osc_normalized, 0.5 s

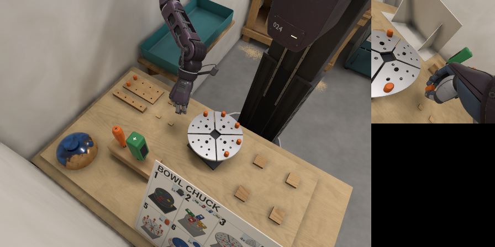R 467 -89 158, -1 0 -100, 91 42 0, 9, tips 13 27 104, 21 48 105, 5 49 105, -9 35 49, -18 34 44. Base. Camera 781 266 854, -35 -38 -86, -75 66 2

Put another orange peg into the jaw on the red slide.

[0.018, 0.248, -0.086, 0.000, 0.000, 0.000, 1.00, 0.000, 0.000, 0.000, 0.000, 0.000, 0.000, 0.000, 0.000, 0.000, 0.000, 0.000, 0.000, 0.000, 0.000, 0.000, 0.000, 0.000, 0.000]
